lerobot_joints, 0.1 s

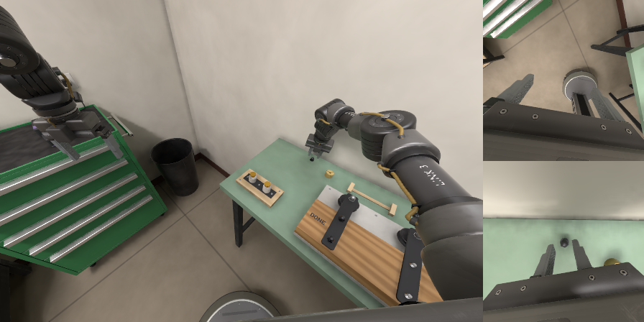R joints 89 23 -119 36 -62 11 143, 723 -428 893, 22 -14 -97, -56 -83 0, 34. L joints -41 139 45 101 -74 33 140, 505 383 1145, 0 0 -100, 0 -100 0, 110. Torso joints 755. Base. Camera 132 -5 1454, 71 -5 -70, -7 -100 0
{"right_j1.pos": 89.3, "right_j2.pos": 23.1, "right_j3.pos": -118.7, "right_j4.pos": 35.9, "right_j5.pos": -61.5, "right_j6.pos": 10.9, "right_j7.pos": 143.5, "right_grip.pos": 31, "left_j1.pos": -40.7, "left_j2.pos": 139.3, "left_j3.pos": 44.7, "left_j4.pos": 101.2, "left_j5.pos": -74.4, "left_j6.pos": 32.7, "left_j7.pos": 140.5, "left_grip.pos": 100, "t1.pos": 755.0, "forward.pos": 0.0, "left.pos": 0.0, "turn_left.pos": 0.0}

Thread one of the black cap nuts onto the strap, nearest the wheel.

{"right_j1.pos": 86.5, "right_j2.pos": 20.8, "right_j3.pos": -119.0, "right_j4.pos": 30.9, "right_j5.pos": -60.8, "right_j6.pos": 11.7, "right_j7.pos": 144.6, "right_grip.pos": 31, "left_j1.pos": -40.7, "left_j2.pos": 139.2, "left_j3.pos": 44.7, "left_j4.pos": 101.3, "left_j5.pos": -74.4, "left_j6.pos": 32.7, "left_j7.pos": 140.5, "left_grip.pos": 100, "t1.pos": 755.1, "forward.pos": 0.0, "left.pos": 0.0, "turn_left.pos": 0.0}
